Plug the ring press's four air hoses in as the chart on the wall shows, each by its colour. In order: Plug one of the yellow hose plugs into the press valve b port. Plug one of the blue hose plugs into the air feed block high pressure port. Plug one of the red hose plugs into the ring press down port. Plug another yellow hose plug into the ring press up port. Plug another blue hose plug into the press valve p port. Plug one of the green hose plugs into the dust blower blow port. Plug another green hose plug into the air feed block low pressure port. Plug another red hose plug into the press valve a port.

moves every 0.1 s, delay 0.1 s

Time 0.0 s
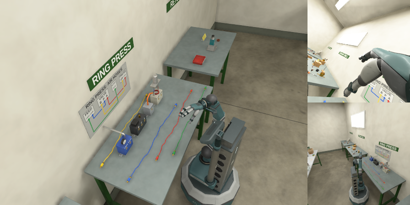C544 R540766489434554448451416475096t515488623i521606624m504606625e611846543

hold
Rm500498500
Ri498500500m500481499
Ri496500500m500456485
Ri495500500m501446462
Rm502460457
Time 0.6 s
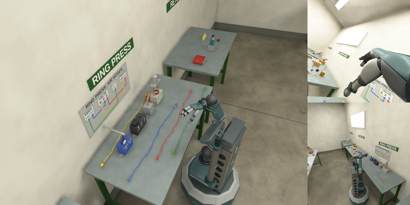C544 R540766489434554448451416475085t515488623i518605624m504571617e611846543

Ri498500500m502483470
Rm501496488
Rm500499494
Rm500500495
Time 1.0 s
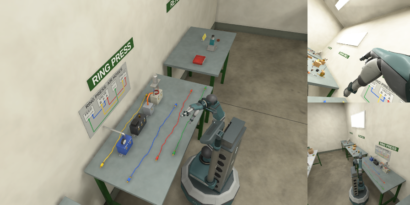C544 R540766489434554448451416475072t515488623i516605624m506543579e611846543

R500499500
R500496500e500496500
R500491500e501491500
R500487500e501486501
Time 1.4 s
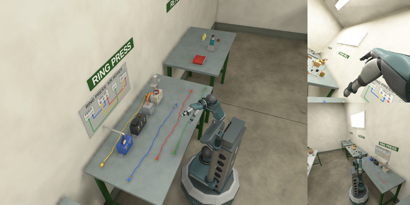C544 R540765489434554448451416475072t515488623i516605624m506543574e610845543

R500483500e501482501
R500479500e500479500
R500475500e496477498
R500472500e490476494
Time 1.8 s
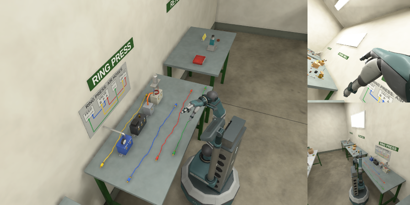C544 R540757489434554448451416475072t515488623i516605624m506543574e610838543

R500475500e494477496
R500478500e500478500
R501478501e500478500
R500478500e500479500
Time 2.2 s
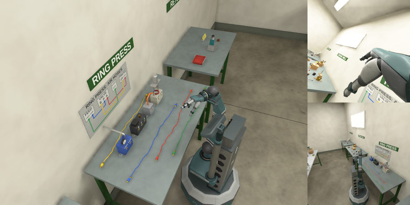C544 R540747489434554448451416475072t515488623i516606624m506543574e608829541

R499478500e500478500
R500478500e500478500
R500479500e501479500
R500480500e502479501
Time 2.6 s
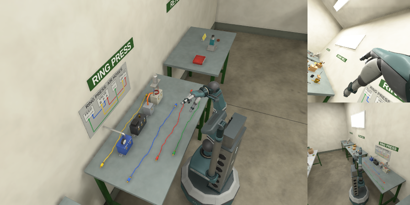C544 R540737489434554448451416475072t515488623i516606624m506543574e608820541

R500478500e500479500
R500478500e500478500
R500478500e499478499
R500478500e500479500
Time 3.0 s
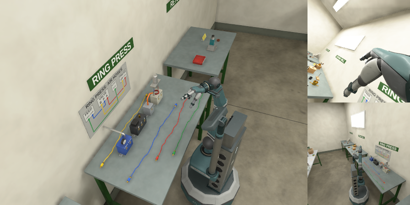C544 R540729489434554448451416475072t515488623i516606624m506543574e608811541

R500479500e502478501
R500479500e501478501
R501479501e502479501
R500479500e500479500
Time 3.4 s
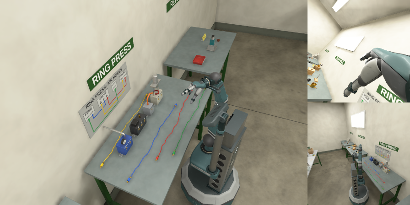C544 R540720489434554448451416475072t515488623i516606624m506543574e608802541

R500478500e499479499
R500477500e498478499
R500479500e501478501
R500479500e501479501
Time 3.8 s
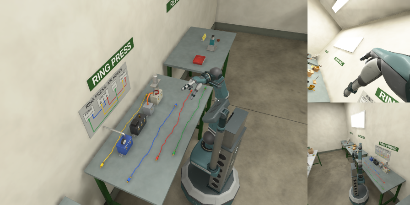C544 R540711489434554448451416475072t515488623i516606624m506543574e608793541

R500479500e502479501
R500479500e501478501
R500479500e502479501
R500478500e500479500
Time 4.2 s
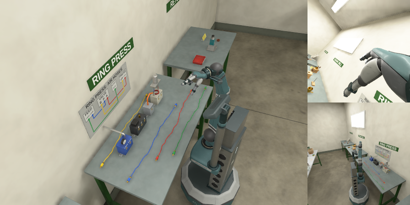C544 R540702489434554448451416475072t515488623i516606624m506543574e608784541

R500479500e502479502
R500483500e508480505
R500487501e509484506
R501492501e505490503
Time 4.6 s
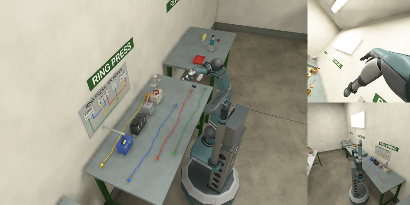C544 R540694489434554448451416475072t515488623i516606624m506543574e609775542

R500496500e500496500
hold
hold
hold
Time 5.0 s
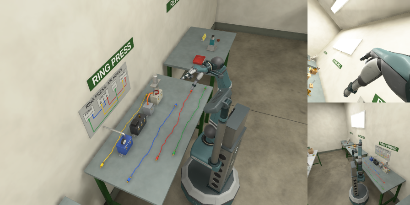C544 R540693489434554448451416475072t515488623i516606624m506543574e611773543

R500498500
R500493500e500493500
R500489500e501488501
R500489500e502488501
hold
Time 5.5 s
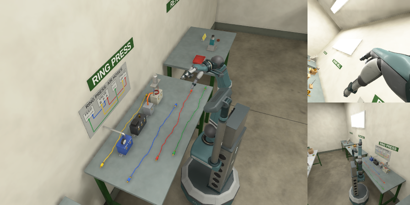C544 R540690489434554448451416475072t515488623i516606624m506543574e610770543

hold
R500499500
R500497500e499498500
R500496500e500496500
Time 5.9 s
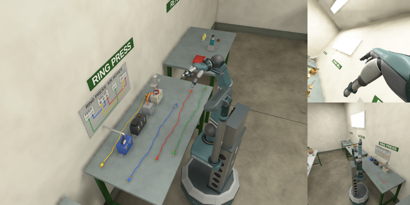C544 R540689489434554448451416475072t515488623i516606624m506543574e611769543

R500496500e501496501
R501496501e500496500
R500495500e500495500
R500495500e500495500
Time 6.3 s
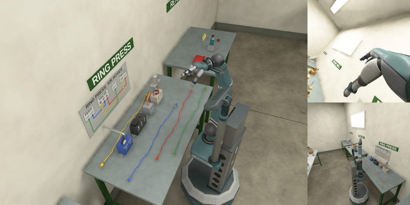C544 R540687489434554448451416475072t515488623i516606624m506543574e611767543

R500495500e500495500
R500495500e500495500
R500495500e500495500
R500496500e500496500
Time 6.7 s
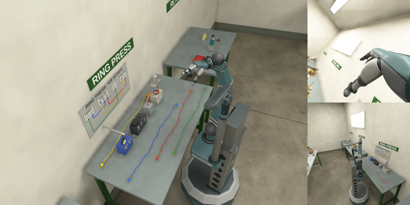C544 R540685489434554448451416475072t515488623i516606624m506543574e611765543

R500496500e500497500
R500497500e500497500
R500498500e500498500
hold
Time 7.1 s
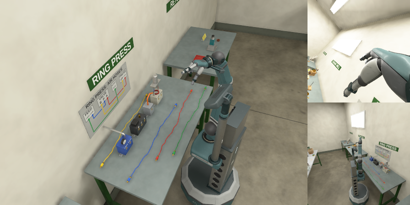C544 R539684489434554448451416475072t515488623i516606624m506543574e611764543

hold
hold
R490499505500504500500t500511501i500489501
R480499511500508500500
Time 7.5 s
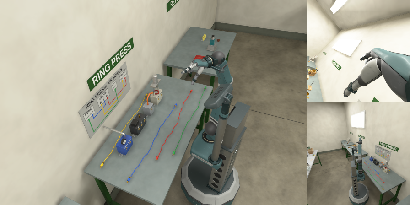C544 R539684489434554448451416476071t515488623i516605624m506543574e611764543

R470500515500511500500t500513500i500487499
R466500517500512500500t500510496i499487489
R469500516500510500500t500512490i500485483
R475500513500508500500t501512484i501489486
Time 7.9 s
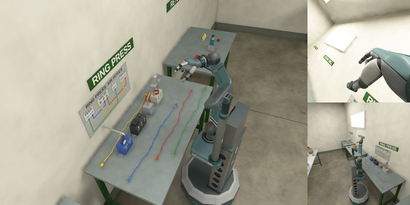C544 R527683495427554459448417483043t515506622i515583618m506543574e608763539

R486500509t501509486i502491493
Rt501511492i502491498
Rt501510497i501494499
R500499501500500500500t500505499i500496500
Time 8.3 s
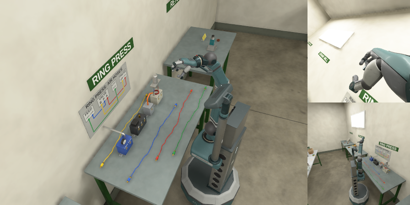C544 R522684497425554463447416486022t517520607i517571608m506543574e605762537

Ri500498500
R500500500
Rt500503500
Rt500501499i500497499
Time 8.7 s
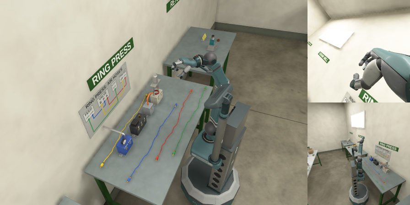C544 R522684498425554463447417486018t517523606i517568608m506543574e605762537

Rt501503500i500499500 B500500505
Rt501503499i501496499m500500499 B500500515
Rt500501500i500501500m500500501 B500500528
Rm500500501 B500500539
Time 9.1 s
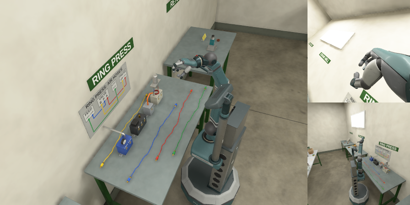C544 R522684495426554461447417485012t517527606i518565607m506543574e605762537

Ri499502501 B500500549
B500500557
R500500499 B500500565
B500500572
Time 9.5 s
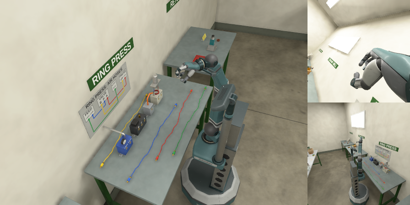C544 R527684483432554451450417477014t517526606i517568608m506543575e603762536

B500500578
B500500582
R501500500 B500500583
B500500583
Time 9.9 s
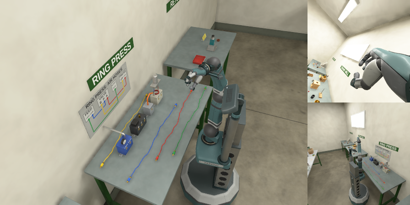C544 R539684466445554436456417467014t517526606i517568608m506543575e601762535

B500500582
B500500581
B500500576
B500500570
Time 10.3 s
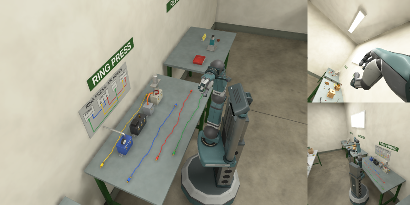C544 R554684451461554425465417457014t517526606i517568608m506543575e599762533

B500500563
B500500555
B500500545
B500500535
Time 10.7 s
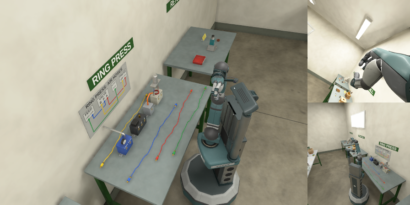C544 R568684443475554420473417452014t517526606i517568608m506543575e597762531

R499499501 B500500524
B500500513
R499500500 B500500503
B502500498
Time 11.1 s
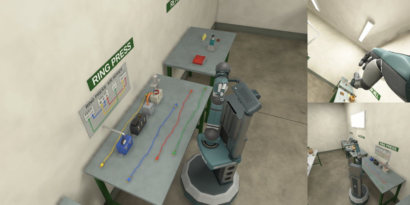C544 R573683441480554418476417450014t517526606i517568608m506543575e597762529

B504500497
B506500496
B507500496
B509500495
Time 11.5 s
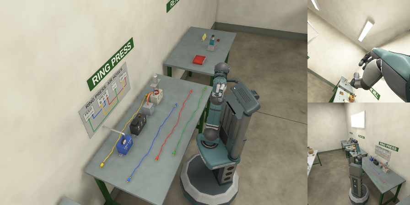C544 R570684441479554419476417451014t517526606i517568608m506543575e595762529

B510500495
B510500494
B510500494
B510500494
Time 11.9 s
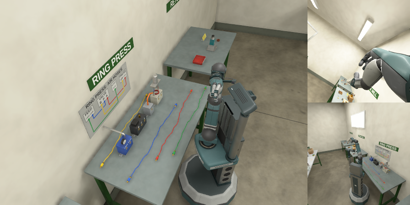C544 R565684440478554419475417451014t517526606i517568608m506543575e592762529

B510500495
B509500495
B508500496
B507500497
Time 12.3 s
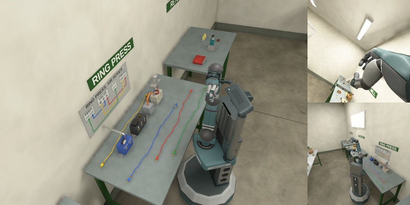C544 R560684440477554419474417451014t517526606i517568608m506543575e588762528

B505500498
B503500498
hold
hold
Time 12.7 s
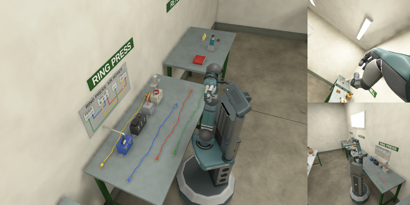C544 R558684440476554419474417452014t517526606i517568608m506543575e586762528

hold
hold
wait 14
B498500500
B489500500
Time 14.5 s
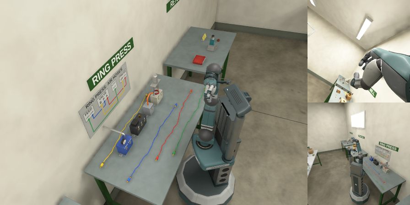C544 R558684440476554419474417452014t517526606i517568608m506543575e586762528

B475500500
B464500500
B463500500
B475500500
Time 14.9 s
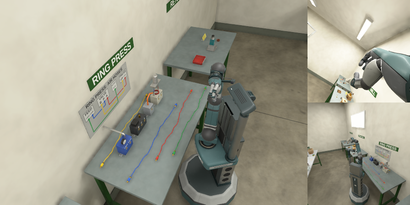C544 R566684442476554419474417452014t517526606i517568608m506543575e594762529

hold
hold
hold
hold
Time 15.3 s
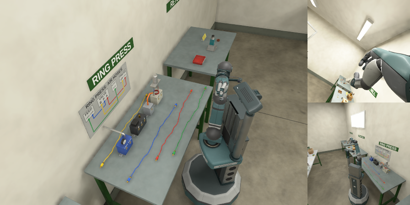C544 R572684443476554420474417452014t517526606i517568608m506543575e600762530

hold
hold
hold
hold
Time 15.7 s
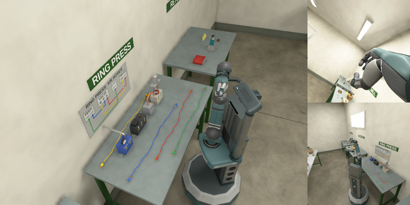C544 R572684443476554419474417452014t517526606i517568608m506543575e600762530

R500499500
R500496500e500496500
R500492500e500491501
R500487500e501486502
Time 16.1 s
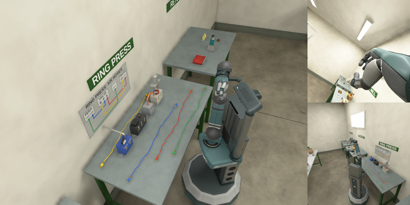C544 R572682443476554419474417452014t517526606i517568608m506543575e600762530

R500482500e500482501
R500477500e499479497
R500474500e496477491
R500473500e495478489
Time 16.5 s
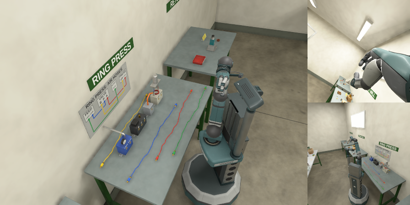C544 R573674443476554419474416452014t517526606i517568608m506543575e600755530

R499476500e498478495
R500478500e500478501
R500479501e501478503
R500478500e500478500
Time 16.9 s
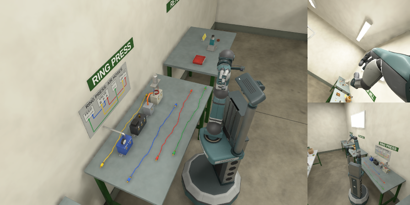C544 R573664443476554419474417452014t517526606i517568608m506543575e599746527

R500477500e499478498
R500478500e500478501
R500478500e500478501
R500479501e501478502
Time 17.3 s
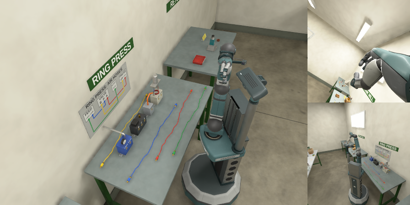C544 R572655443476554420474417451014t517526606i517568608m506543575e599736527

R500478500e500478499
R500479500e500479501
R500479500e501479502
R500479500e501478502
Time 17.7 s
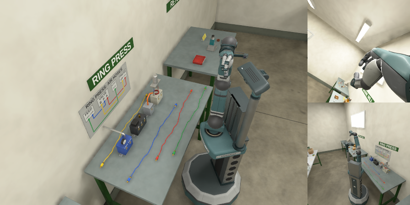C544 R573646443476554419474417451014t517526606i517568608m506543575e599728527

R500478500e500478500
R500477500e500478499
R499478500e500478501
R500478500e500478500
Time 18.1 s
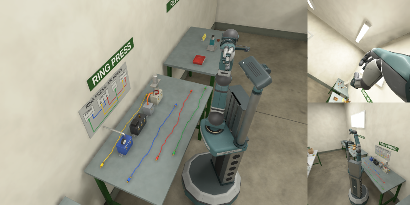C544 R573637443476554419474417452014t517526606i517568608m506543575e599718527

R500478501e500478500
R500478500e500478501
R500478500e501478501
R500478500e500478501
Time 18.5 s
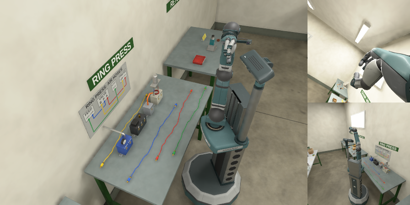C544 R572628443476554420474417451014t517526606i517568608m506543575e599709527

R500480500e502478505
R500484500e505479512
R500488501e505484511
Re502492505
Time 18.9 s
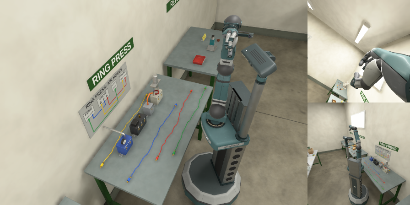C544 R572621443476554420474417451014t517526606i517568608m506543575e600700529

R499498500
hold
R500499500
hold
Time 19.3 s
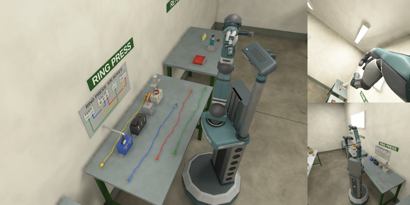C544 R572620443476554420474417452014t517526606i517568608m506543575e600698530

hold
B504500500
B516500500
B533500500
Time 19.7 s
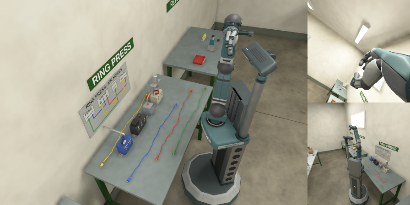C544 R572620443476554419474416452014t517526606i517568608m506543575e600698530

B547500500
B554500500
B553500500
B546500500
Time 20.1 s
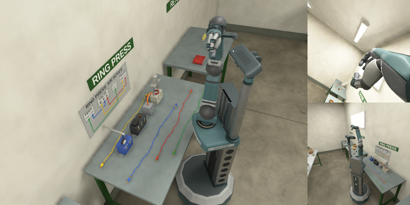C544 R552620439476554420474417452014t517526606i517568608m506543575e583698527

B533500500
B516500500
hold
hold
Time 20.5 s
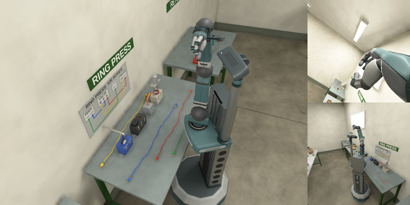C544 R540620437476554420474417451014t517526606i517568608m506543575e569698525

hold
hold
hold
hold
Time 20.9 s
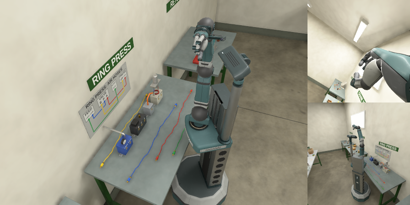C544 R541620437476554419474417452014t517526606i517568608m506543575e569698525

hold
hold
R490508496501503499500
R481518493501505497500
